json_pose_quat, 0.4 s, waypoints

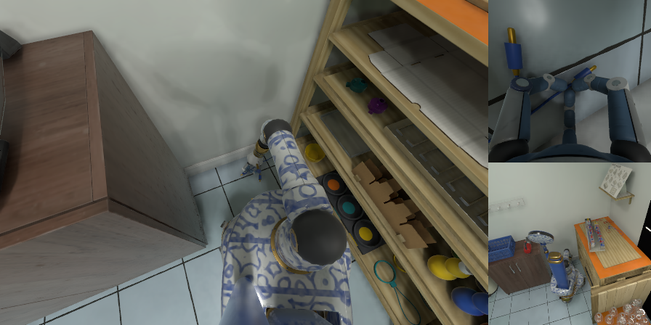R 478 155 7, -26 33 -91, 40 89 21, 9, tips 0 -13 132, 11 6 132, -11 6 133. Base. Head 3 63. Camera 3 154 1045, 45 2 -89, 5 -100 0
{"arm": {"position": [0.478, 0.155, 0.007], "rotation": [0.160, -0.186, -0.959, -0.139], "gripper": 0.009, "thumb": [0.000, -0.013, 0.132], "index": [0.011, 0.006, 0.132], "middle": [-0.011, 0.006, 0.133]}, "base": [0.000, 0.000, 0.000], "head": [0.051, 1.100]}

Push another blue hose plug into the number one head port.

{"arm": {"position": [0.478, 0.155, 0.005], "gripper": 0.000, "thumb": [0.000, -0.008, 0.132], "index": [0.008, 0.005, 0.133], "middle": [-0.007, 0.004, 0.133]}, "base": [0.000, 0.000, 0.001]}
